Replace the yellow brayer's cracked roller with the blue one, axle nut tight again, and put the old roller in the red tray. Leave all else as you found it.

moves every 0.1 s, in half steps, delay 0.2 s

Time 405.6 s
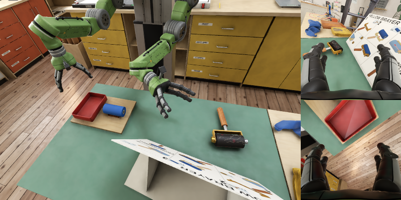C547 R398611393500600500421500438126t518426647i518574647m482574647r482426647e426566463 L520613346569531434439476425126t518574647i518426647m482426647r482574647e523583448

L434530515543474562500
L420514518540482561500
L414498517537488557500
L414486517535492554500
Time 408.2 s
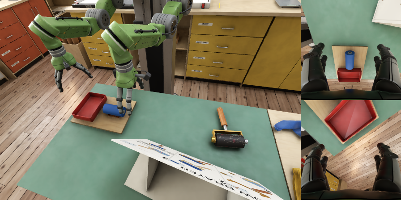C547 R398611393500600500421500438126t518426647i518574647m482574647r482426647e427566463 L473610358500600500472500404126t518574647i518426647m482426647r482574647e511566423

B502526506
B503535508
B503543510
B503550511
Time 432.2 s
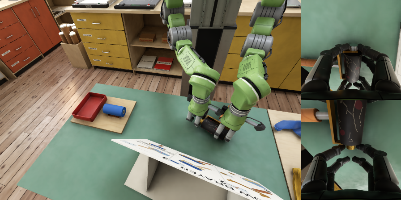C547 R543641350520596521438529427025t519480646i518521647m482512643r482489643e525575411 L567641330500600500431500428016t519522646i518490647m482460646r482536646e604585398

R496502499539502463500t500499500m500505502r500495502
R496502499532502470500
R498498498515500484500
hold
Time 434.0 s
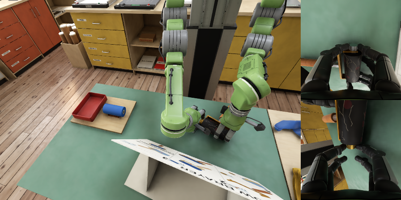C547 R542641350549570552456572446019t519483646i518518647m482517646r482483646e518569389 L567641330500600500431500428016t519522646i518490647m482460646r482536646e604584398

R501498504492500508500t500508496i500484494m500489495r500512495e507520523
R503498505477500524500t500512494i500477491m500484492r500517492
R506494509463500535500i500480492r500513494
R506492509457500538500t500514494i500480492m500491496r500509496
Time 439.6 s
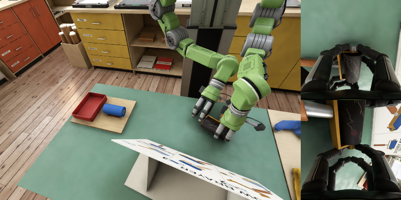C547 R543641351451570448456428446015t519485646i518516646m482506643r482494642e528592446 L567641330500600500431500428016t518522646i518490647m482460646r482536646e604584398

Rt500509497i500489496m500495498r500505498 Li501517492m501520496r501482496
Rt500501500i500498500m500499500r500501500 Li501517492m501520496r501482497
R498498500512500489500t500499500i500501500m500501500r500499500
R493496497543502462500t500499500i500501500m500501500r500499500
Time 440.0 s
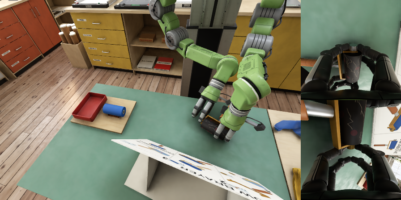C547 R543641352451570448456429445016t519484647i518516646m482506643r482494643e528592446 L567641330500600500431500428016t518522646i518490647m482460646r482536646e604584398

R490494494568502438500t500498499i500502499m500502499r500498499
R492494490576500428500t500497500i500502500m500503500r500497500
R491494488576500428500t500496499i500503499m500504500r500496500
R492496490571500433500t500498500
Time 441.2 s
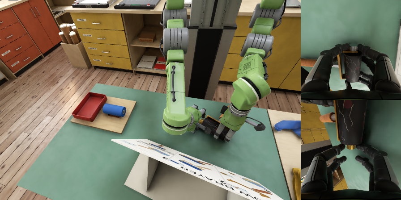C547 R542641350549570553456572446026t519479646i518521646m482520646r482480646e518567388 L567641330500600500431500428016t518522646i518490647m482460646r482536646e604584398

hold
hold
hold
Rt500502500i500498500m500498500r500502500
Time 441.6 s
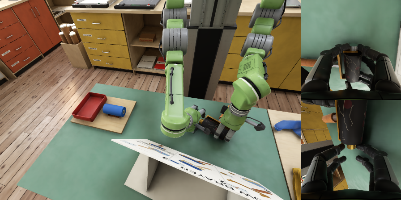C547 R542641350549570552456571445027t519478646i518521646m482521646r482479646e518567389 L567641331500600500431500428016t518522646i518490647m482460646r482536646e604584398

Rt500505500i500496500m500496500r500504500
hold
Rt500505500i500496500m500496500r500504500
Rt500504500i500501500m500496500r500504500
R500498502497500503500t500502499i500496499m500496499r500503499
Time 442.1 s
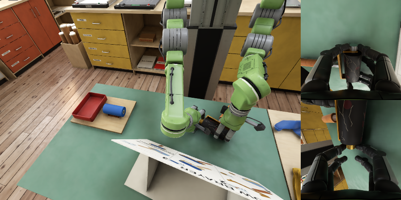C547 R542641350549570552456571445019t519483646i518518647m482517646r482483646e518568389 L567641330500600500431500428016t518522646i518490647m482460646r482536646e604584398

R503496503481500517500t500507497i500488496m500490496r500510496
R506496507466500532500t500512495i500481493m500484493r500516493
R507494511460500540500t500513494i500482492m500485493r500515493
R507494511453500545500t500514494i500481492m500489495r500511495
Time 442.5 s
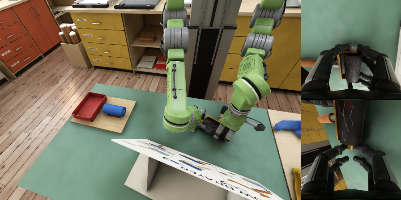C547 R542641350539582542448558437016t519484646i518516646m482508643r482492643e521570399 L567641330500600500431500428016t518522646i518490647m482460646r482536646e604584398

R509496512444500553500i500480492m500491496r500509496
R511498512435500560500
R511500514428500565500
R509502514424500570500
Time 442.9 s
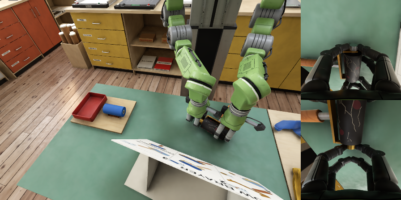C547 R543641351503600503435505424015t519485646i518516646m482506642r482494642e529580425 L567641330500600500431500428016t518522646i518490647m482460646r482536646e604584398

R509506514422500575500
R508506510429498567500
R506504507456496541500
hold
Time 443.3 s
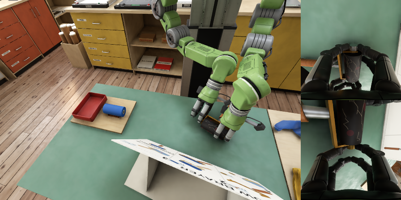C547 R543640351455576453452435441015t519485646i518516646m482506642r482494642e528590445 L567641331500600500431500428016t518522646i518490647m482460646r482536646e604584398

hold
hold
hold
Rt500509497i500486495m500494498r500506498
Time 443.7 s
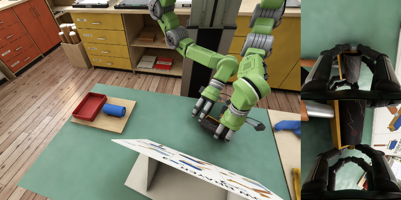C547 R543641352451570448456429445015t519485646i518516646m482506642r482494642e528591446 L567641330500600500431500428016t518522646i518490647m482460646r482536646e604584398

R498498502505500495500t500503499i500496498m500498499r500502499
R496496499532502470500t500499500i500501500m500501500r500499500
R492494494561502443500t500499500m500501500r500499500
R490494490576500430500t500498500i500502500m500502500r500498500
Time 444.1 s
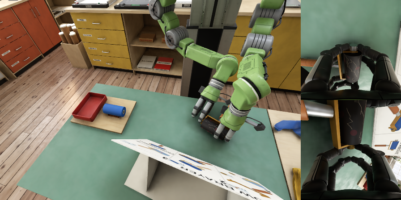C547 R543641352458579455450439439017t519484646i518517646m482507643r482493643e528590445 L567641331500600500431500428016t518522646i518490647m482460646r482536646e604584398

R492496490578500427500t500498500i500502500m500502500r500498500
R493496489573500432500t500497500i500503500m500503500r500497500
R492496490566500436500t500498499i500502500
R492498492559500444500t500499500m500508502r500492502e467452372
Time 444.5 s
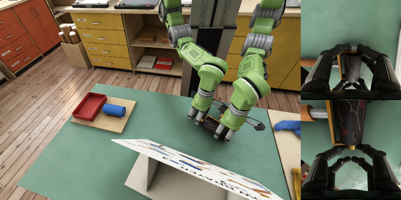C547 R543641351505600507436508424023t519481646i518520647m482509643r482491643e528579423 L567641330500600500431500428016t518522646i518490647m482460646r482536646e604584398

R493500495551500452500t499499500m500509503r500491503e466470385 Le499498496
R495500495544502457500m500509503r500491503
R495502497541502462500r500494502
R496500499527500475500m500503501
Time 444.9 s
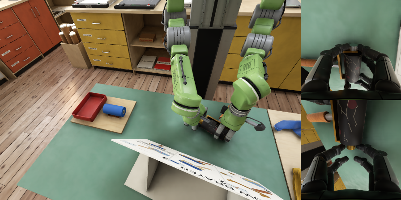C547 R542641350540581543449559438025t518480646i518521647m482518646r482483645e521571398 L567641330500600500431500428016t518522646i518490647m482460646r482536646e604584398

R498496500510500490500
Rm500501500r500499500e497516505
Rm500501500
Rr500499500e501512504 Le499496494
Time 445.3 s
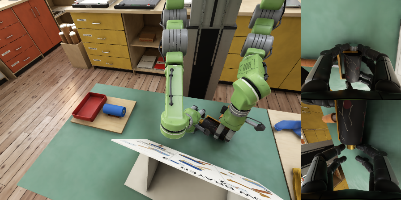C547 R542641350549569553457572446026t518479646i518521647m482520646r482480646e518568389 L567641330500600500431500428016t518522646i518490647m482460646r482536646e604584399

hold
hold
hold
hold
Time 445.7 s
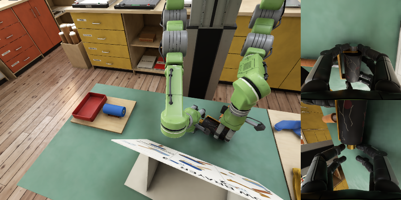C547 R542641350549570553456572446026t518479646i518521647m482521646r482479646e518570389 L567641330500600500431500428016t518522646i518490647m482460646r482536646e604584398

Rt500501500i500498500m500499500r500501500
Rt500504500i500495500m500496500r500504500
R500498502498500500500
Rt500504500i500495500m500496500r500504500
Rt500504500i500500499m500496500r500504500
R500498502497500503500t501500500i500498499m500499500r500501500
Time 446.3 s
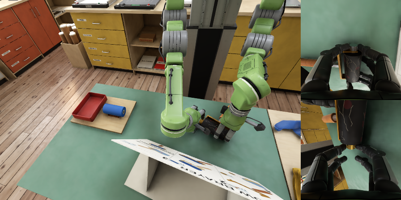C547 R542641350549570552456571445019t518483646i518518647m482517646r482483646e518570390 L567641330500600500431500428016t518522646i518490647m482460646r482536646e604584398

R503498503481500517500t500505498i500490496m500493497r500507497e514524546
R506496507466500532500t500510495i500482493m500486494r500513494
R507492511460500540500t500514494i500480492m500483492r500517492
R508494510453500545500r500512495
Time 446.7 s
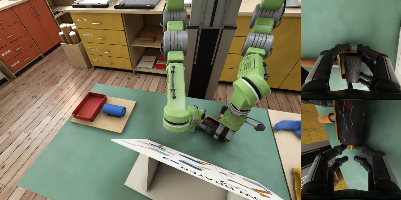C547 R542641350540582542448558437016t518484646i518516646m482511644r482489644e521575400 L567641330500600500431500428016t518522646i518490647m482460646r482536646e604583398

R508496510444500553500i500480492m500492497r500508497
R511496512435500560500e530550624
R511500514429498567500
R509502514424498572500
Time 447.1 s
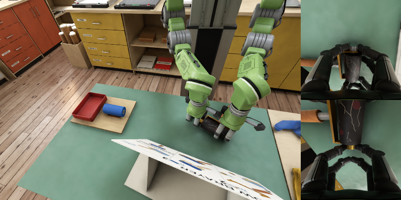C547 R543641351503600504435505424015t519484646i518516646m482506642r482494642e529585425 L567641331500600500431500428016t518522646i518490647m482460646r482536646e604583398

R509506514422500573500
R508506510428498565500
R506504507456496541500
R503502503483498514500
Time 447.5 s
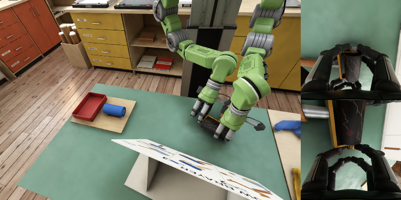C547 R543641352455576453451436441015t519484646i518515646m482506643r482494642e528595445 L567641331500600500431500428016t518522646i518490647m482460646r482536646e604583398

R500500502497500503500
hold
hold
R500500502t500510497i500486495m500494498r500506498
R498500500505500495500t500503499i500496499m500498499r500502499
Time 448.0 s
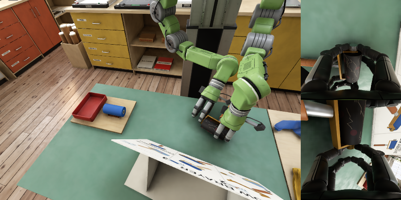C547 R543641352451570448456428446015t519484646i518515646m482506643r482494642e528596446 L567641330500600500431500428016t518522646i518490647m482460646r482536646e604583398

R495496497532502470500t500499500i500501500m500501500r500499500
R492496494563502443500t500499500i500501500m500501500r500499500
R492494492576500430500t500498500i500501500m500502500r500498500
R492494490578498427500t500497500i500502500m500502500r500498500
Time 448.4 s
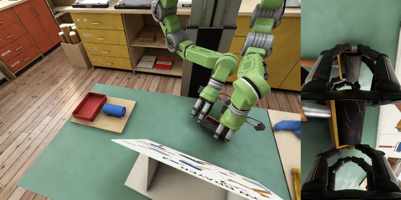C547 R543641351468589467443454432019t519483646i518517646m482507643r482492643e529593441 L567641331500600500431500428016t518522646i518490647m482460646r482536646e604583398

R491496488575498430500t500497500m500503500r500497500
R490498490571500433500i500502499
R490498492563502441500i500502500m500507502r500493502
R492500494551502452500m500509503r500492503
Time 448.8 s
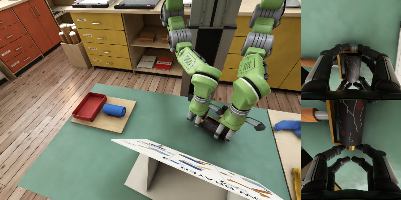C547 R543641350518596520438527426024t519479646i518519646m482510643r482490643e527580415 L567641330500600500431500428016t518522646i518490647m482460646r482536646e604583398

R495502497544500457500m500509503r500492503
R496502499539500463500m500507502r500494502
R498498498522500479500r500496501
R498496500
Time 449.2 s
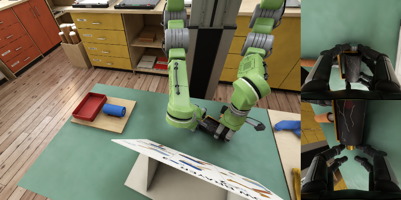C547 R542642350547572551454569444026t519479646i518521646m482519646r482482646e519569391 L567641330500600500431500428016t518522646i518490647m482460646r482536646e604583399

hold
hold
R502498502500502500500
hold
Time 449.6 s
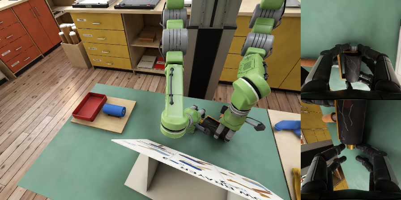C547 R542641350549570552456571445026t519479646i518521646m482521646r482480646e518568389 L567641331500600500431500428016t518522646i518490647m482460646r482536646e604583399

R500498502500500500500t500503500i500497500m500497500r500503500
Rt500505500i500495500m500495500r500504500
R500498502r500504500
Rt500505500i500495500m500495500r500504500
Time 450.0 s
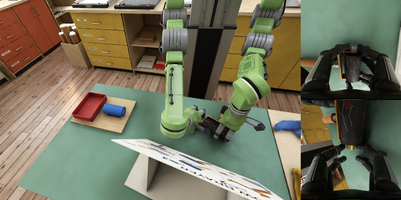C547 R542641350549570552456572446021t519482646i518519647m482519646r482481646e518568389 L567641330500600500431500428016t518522646i518490647m482460646r482536646e604583398

R500498502498500500500t500501500i500498500m500499500r500501500
Rt500506498i500490496m500492497r500508497
R501498504495500505500t500511495i500483493m500486494r500514494
R503498505480500519500t500513494i500479491m500483492r500517492
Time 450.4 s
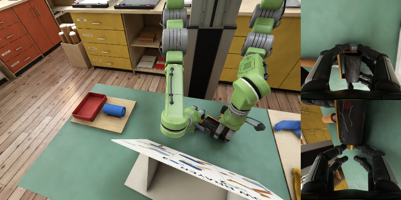C547 R542641350549570552456571445018t519484647i518517647m482514646r482485646e518568389 L567641330500600500431500428016t518522646i518490647m482460646r482536646e604583398

R506494507464500533500i500481491
R506492509458500540500t500515494i500480492m500490496r500509496
R508494510449500548500
R511496512439500557500
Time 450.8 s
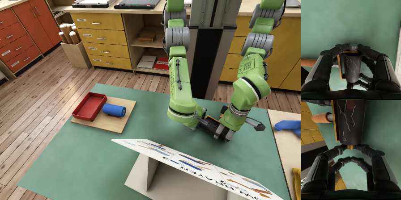C547 R542641350532588534443547432015t519485646i518516646m482505642r482494642e524573405 L567641330500600500431500428016t518522646i518490647m482460646r482536646e604583398

R511498514430498565500
R511500514427498570500
R509504512424500572500
R507508513422500573500
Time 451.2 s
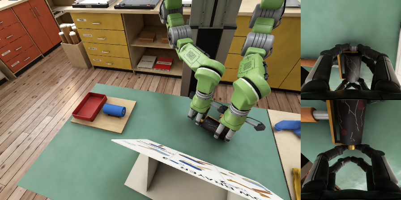C547 R543641351486598486437480425015t519485646i518516647m482505643r482493642e529584434 L567641331500600500431500428016t518522646i518490647m482460646r482536646e604583398

R506506509435498560500
R505502505464498531500 Lt501488496i499517492m499520497r499481496
hold
Rt500513494m500492496
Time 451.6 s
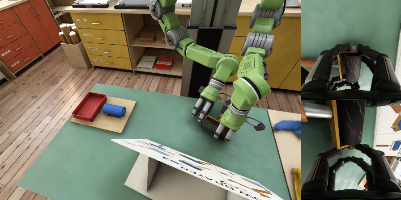C547 R543641351451570448456429446015t519485646i518516647m482505643r482493642e528592446 L567641331500600500431500428016t518522646i518490647m482460646r482536646e604583398

hold
Rt500507497i500489496m500496498r500505498
Rt500501500i500499500m500499500r500501500
R498498500516500488500t500499500i500501500m500501500r500499500
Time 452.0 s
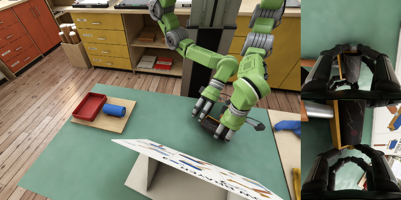C547 R543641351451570448456428446015t519484646i518516647m482505643r482493642e528592446 L567641330500600500431500428016t519522646i518490647m482460646r482536646e604583398

R493496497546500459500t500499500i500502500m500501500r500498500
R490494494570500435500t500498500i500502500m500502500r500498500
R492494490578500427500t500498500i500502500m500503500r500497500
R491494488576500430500t500497500i500503500m500509502r500493502
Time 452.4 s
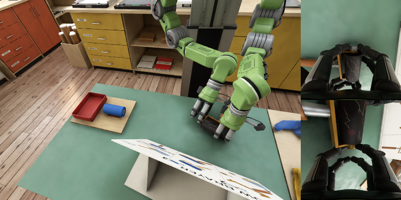C547 R543641351473592472441461430021t519483647i518519647m482507643r482491643e529587440 L567641331500600500431500428016t519522646i518490647m482460646r482536646e604583398

R491496488569500433500i500502499m500511502r500491502
R492498492564500439500t500498500m500510503r500491503
R493498495556500447500m500507502e466458376
R493498495549500454500m500504501r500496501
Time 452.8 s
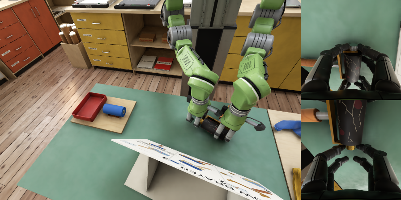C547 R542641350521595523439531427026t519480647i518521646m482517645r482483645e526575413 L567641330500600500431500428016t519522646i518490647m482460646r482536646e604583398

R495502497544500459500r500498501
R495500497536502467500m500502500
R498498498518502482500
hold
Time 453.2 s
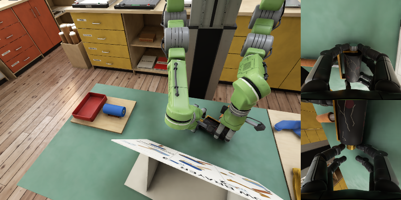C547 R542641350547572551455570445026t519479647i518521646m482520646r482479647e519568390 L567641330500600500431500428016t519522646i518490647m482460646r482536646e604584398

R501498504
hold
hold
hold
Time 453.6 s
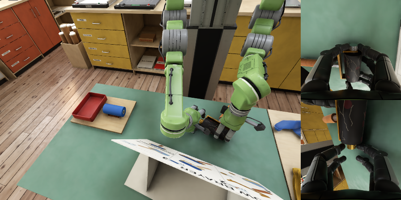C547 R542641350549569552456572446027t519479647i518521646m482521646r482479647e518569389 L567641330500600500431500428016t519522646i518490647m482460646r482536646e604584398

Rt500505500i500496500m500496500r500505500
hold
Rt500505500i500496500m500496500r500505500
Rt500504500i500496500m500496500r500504500
R500498502498500500500i500501500m500496500
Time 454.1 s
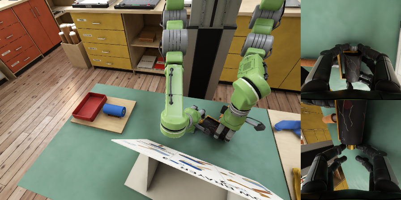C547 R542641350549570552456572446020t519483647i518519646m482518646r482483647e518569389 L567641330500600500431500428016t519522646i518490647m482460646r482536646e604584398

R500498502495500505500t499505498i500493498m500494498r500507498
R503498505482500518500t499510495i500486494m500488495r500513494
R504496507466498532500t500514493i500479491m500483492r500518491
R506494509458498540500t500514494i500482492m500487494r500514493
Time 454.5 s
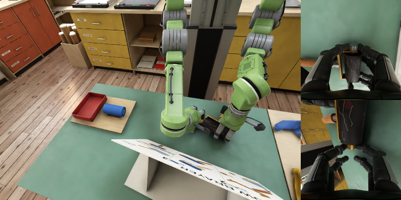C547 R542641350547573550454568444017t519485647i518518646m482513646r482488646e520570394 L567641330500600500431500428016t519522646i518490647m482460646r482536646e604584398

R508494510451500546500i500481493m500490496
R509494512442500554500t500514495
R509496512434500562500
R511500514427500568500i500480492
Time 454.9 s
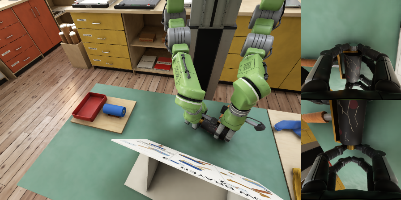C547 R542641350519596521438528427015t519486646i518517646m482507643r482495642e527579418 L567641330500600500431500428016t519522646i518490647m482460646r482536646e604584398

R509502514424500572500
R509506512422500573500t500512495i500482493m500493497r500507497
R508506508430498565500t500511496i500484494m500494498r500506498
R505502505459496538500i500485494m500496498r500505498
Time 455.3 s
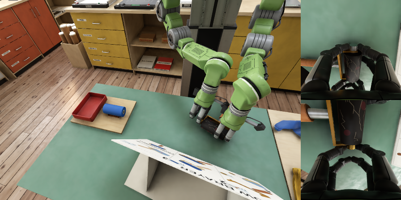C547 R543641351469590469442456431015t519486647i518517646m482507643r482495642e529590443 L567641331500600500431500428016t519522646i518490647m482460646r482536646e604584398

R503500503484498512500t500510496i500486495r500504499
Rt500509496i500488496m500498499r500503499
Ri500489496r500502499
Rt500508496i500490496m500499499r500502499
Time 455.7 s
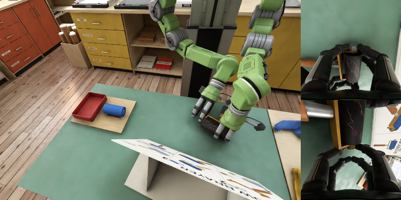C547 R543641352451570447456428446016t519485647i518517646m482507643r482495643e528593446 L567641330500600500431500428016t519522646i518490647m482460646r482536646e604584398

Rt500505498i500493498m500499500r500501500
Rt500501500i500498500m500499500
R498498500510500492500t500499500i500501500m500501500r500499500
R493496497539502465500t500499500i500502500r500499500
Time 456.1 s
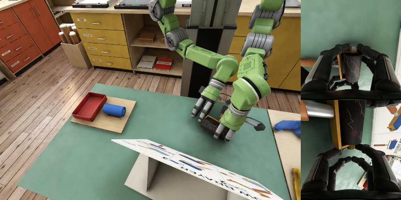C547 R543641352451570447456428446017t519484647i518517646m482508644r482494644e528593446 L567641331500600500431500428016t519522646i518490647m482460646r482536646e604584398

R490494494567502440500t500499500i500502500m500502500r500498500
R492494490578500427500t500498500i500502500m500503500r500497500
R493494489576498428500t500495500i500505500m500507501r500491501
R493494489571500433500m500509502r500489502
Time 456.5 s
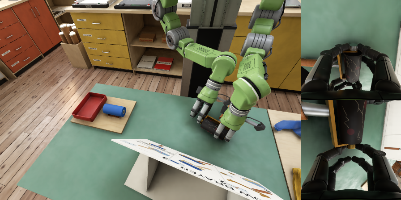C547 R543641351476594476439466428021t519483647i518520647m482509644r482493644e529586435 L567641331500600500431500428016t519522646i518490647m482460646r482536646e604584398

R492498490566500438500i500502499m500508502r500490502
R490500492557500444500i500499500m500506502r500493502
R493500495549500452500t500500499i500498500e465466387 Le499496496
R495500497544500457500m500502501r500497501
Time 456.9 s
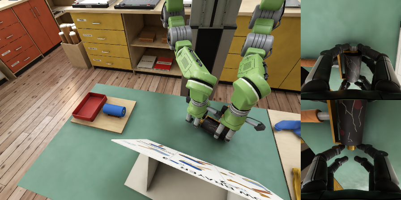C547 R542641350523594526440535428029t519478647i518523646m482518645r482482645e525574408 L567641330500600500431500428016t519522646i518490647m482460646r482536646e604584398

R495500497539502465500
R498498498522502479500m500501500
Rm500501500e494512483
R501498504500500500500
